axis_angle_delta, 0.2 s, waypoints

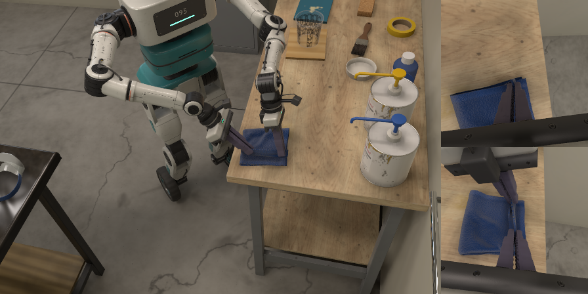R 620 -35 950, 45 46 -77, 72 -70 0, 5. L 684 56 938, 35 -4 -94, 68 -67 28, 4. Camera 1456 -513 2144, -58 26 -77, 51 85 -10

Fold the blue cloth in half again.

right position: -1.6 1.2 2.5; rotation: -0.61 0.76 -0.21 0.3; gripper: 0.0
left position: -1.7 1.5 2.6; rotation: -0.11 -0.48 0.87 0.1; gripper: 0.1
